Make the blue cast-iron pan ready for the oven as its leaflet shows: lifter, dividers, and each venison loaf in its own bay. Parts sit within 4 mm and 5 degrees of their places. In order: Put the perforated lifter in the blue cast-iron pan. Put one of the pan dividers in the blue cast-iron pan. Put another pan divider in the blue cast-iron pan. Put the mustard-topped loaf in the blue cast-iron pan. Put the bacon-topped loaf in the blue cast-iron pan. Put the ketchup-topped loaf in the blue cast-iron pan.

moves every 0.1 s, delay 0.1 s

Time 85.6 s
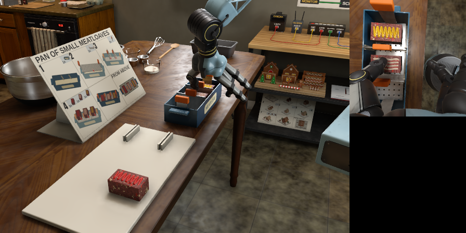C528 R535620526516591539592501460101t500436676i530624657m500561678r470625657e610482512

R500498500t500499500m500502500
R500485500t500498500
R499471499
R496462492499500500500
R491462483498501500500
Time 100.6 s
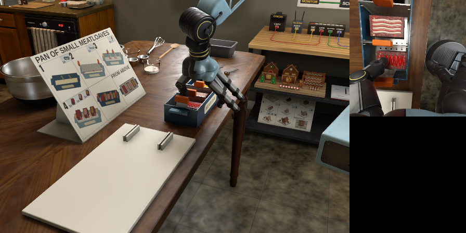C528 R526620504510596526592501461100t500437676i530625657m500561678r470625657e606483512

R504511498
R500510500
R500507500
R498504501
R495503502
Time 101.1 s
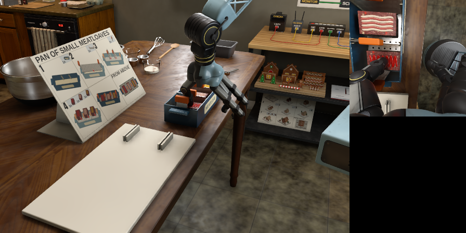C528 R529624503510596526592501461100t500437676i530625657m500561678r470625657e606484513

R494502503
R494502503
R494502503
R493502503t500496501
R493501503
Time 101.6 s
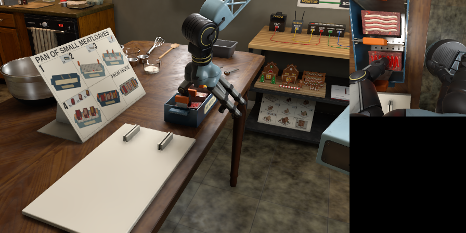C528 R526624504510596526592501461097t500440676i530625657m500561678r470625657e604485514

R494501503t500495501
R499501501t500495500
R504501499t500494500
R504498499
R501495500
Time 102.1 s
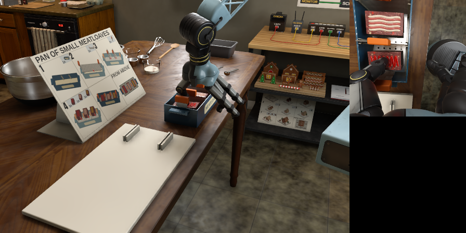C528 R525624504510596526592501460099t500438676i530625657m500561678r470625657e604485514

R500492500
R500490500
R500492500t500497499
Rt500501500
Rt500503500
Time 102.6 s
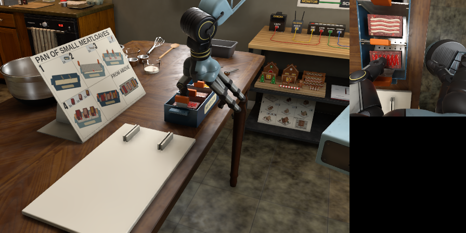C528 R526620504510596526592501461103t500434676i530625657m500561678r470625657e606483512

Rt500503500
R500497500t500499500m500503500
R499485500502500499500t500496500m500505500
R499471500505500498500m500504500e503485486
R498459500507501497500
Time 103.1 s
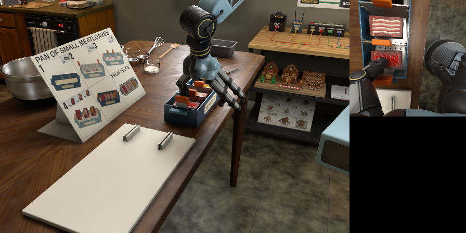C528 R525617504511596526592500461105t500435676i530625657m500563678r470625657e606481511

R495453503507501496500
R491451506508501496500
R488453507508501496500
R488461507507501496500
R491473506505501497500e495495491
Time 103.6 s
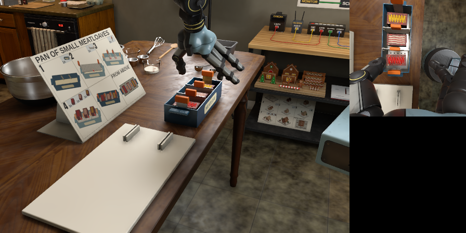C528 R522593506517591539591500460109t500432676i530625657m500565678r470625657e607470498

R495486504
hold
hold
hold
hold
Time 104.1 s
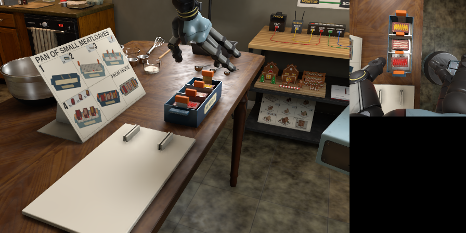C528 R520585508520589542591500459109t500432676i530625657m500565678r470625657e606469496

hold
hold
hold
hold
hold
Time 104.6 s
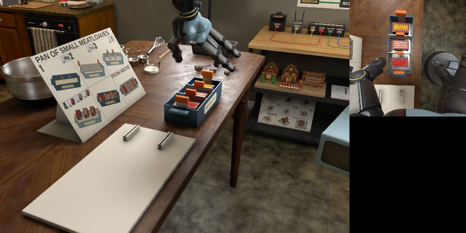C528 R520585508520588542591500459109t500432676i530625657m500565678r470625657e606469496

hold
hold
hold
hold
hold
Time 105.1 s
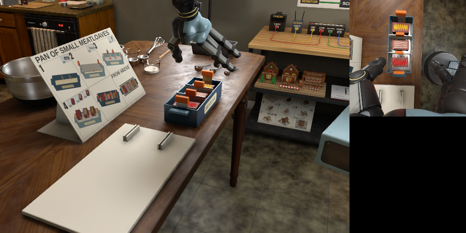C528 R520585508520588542591500459109t500432676i530625657m500565678r470625657e606469496

done
